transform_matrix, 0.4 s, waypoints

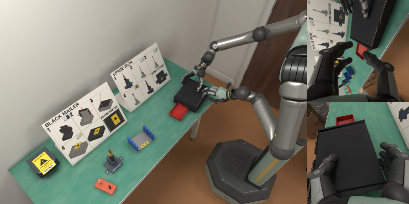R 573 33 75, 8 79 -60, 99 -12 -2, 105, tips 0 -62 145, 23 60 146, 0 61 147, -23 58 147. L 409 137 177, 78 -1 -63, -63 -10 -77, 46, tips 0 20 145, 23 -20 147, 0 -43 147, -23 -21 147. Base. Camera 157 1058 1232, 36 -51 -78, -81 -58 0
right matrix: 0.088 0.993 0.079 0.573 0.596 -0.116 0.794 0.033 0.798 -0.023 -0.602 0.075; gripper: 0.105; thumb: 0.000 -0.062 0.145; index: 0.023 0.060 0.146; middle: 0.000 0.061 0.147; ring: -0.023 0.058 0.147
left matrix: 0.056 -0.629 0.776 0.409 -0.995 -0.103 -0.011 0.137 0.087 -0.771 -0.631 0.177; gripper: 0.046; thumb: 0.000 0.020 0.145; index: 0.023 -0.020 0.147; middle: 0.000 -0.043 0.147; ring: -0.023 -0.021 0.147
base: 0.000 0.000 0.000

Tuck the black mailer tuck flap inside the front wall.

right matrix: 0.054 0.995 0.088 0.574 0.607 -0.103 0.788 0.028 0.793 0.011 -0.609 0.081; gripper: 0.104; index: 0.023 0.060 0.147; ring: -0.023 0.060 0.147
left matrix: 0.071 -0.541 0.838 0.439 -0.990 -0.140 -0.006 0.218 0.120 -0.829 -0.546 0.242; gripper: 0.042; thumb: 0.000 0.022 0.145; index: 0.023 -0.021 0.147; middle: 0.000 -0.037 0.147; ring: -0.023 -0.021 0.146
